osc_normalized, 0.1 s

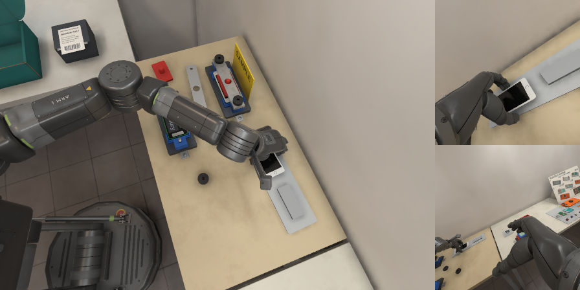R 386 -203 1163, 39 70 -60, 89 -44 7, 96, tips 15 -12 123, 21 106 124, 4 106 125, -13 107 122, -28 104 102. L 697 257 868, 2 1 -100, -92 -38 -3, 67, tips 15 -6 125, 23 -88 125, 6 -87 125, -10 -40 66, -21 -39 59. Camera 525 40 1525, 5 37 -93, 100 -6 3

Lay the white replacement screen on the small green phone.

[0.000, 0.000, 0.000, 0.000, 0.000, 0.000, -1.00, 0.000, 0.000, 0.000, 0.000, 0.000, 0.000, 0.000, 0.000, 0.000, 0.000, 0.000, 0.000, 0.000, 0.000, 0.000, 0.000, 0.000, 0.000, 0.000, 0.000, 0.000, -0.26, 0.000, -0.023, 0.000, 0.000, 0.010, 0.000, 0.000, 0.012, 0.000, 0.000, -0.001, -0.012, -0.004, 0.001, -0.009]
